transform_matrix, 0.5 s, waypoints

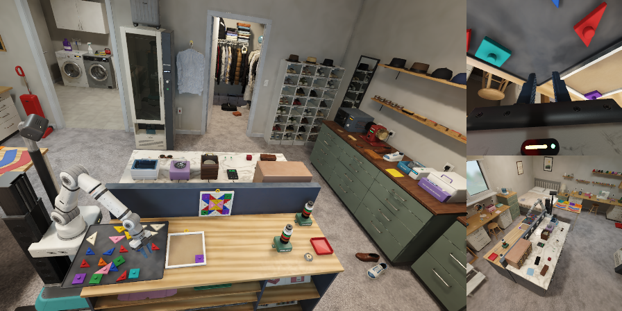R 581 -281 80, 35 -29 -89, 64 77 0, 26. Base. Camera 801 -1061 1255, 20 83 -53, 98 -16 13
matrix: -0.685 0.638 0.352 0.581 0.567 0.770 -0.293 -0.281 -0.458 -0.001 -0.889 0.080; gripper: 0.026
base: 0.000 0.000 0.000

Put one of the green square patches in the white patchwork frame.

matrix: -0.624 0.736 0.263 0.428 0.678 0.677 -0.286 -0.274 -0.388 0.000 -0.921 0.065
